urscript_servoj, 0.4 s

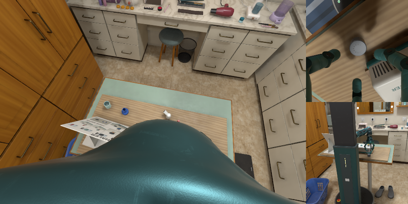R joints 48 -13 113 -40 -110 -82, 164 -194 95, 0 0 -100, 92 38 1, 67, tips 0 -42 152, 37 21 152, -36 21 152. Torso joints 813. Base. Head 9 63. Camera 92 9 894, 45 7 -89, 15 -99 0
servoj([0.8428, -0.2185, 1.9751, -0.6993, -1.9284, -1.4320])
rq_move(139)
set_thumb([0.000, -0.042, 0.152])
set_index([0.037, 0.021, 0.152])
set_middle([-0.036, 0.021, 0.152])
set_torso([0.813])
set_base([0.000, 0.000, 0.0000])
set_head([0.1499, 1.0980])

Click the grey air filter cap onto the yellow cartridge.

servoj([0.8504, -0.2401, 1.9150, -0.6636, -1.9436, -1.2716])
set_middle([-0.037, 0.021, 0.152])
set_base([0.000, 0.000, 0.0002])
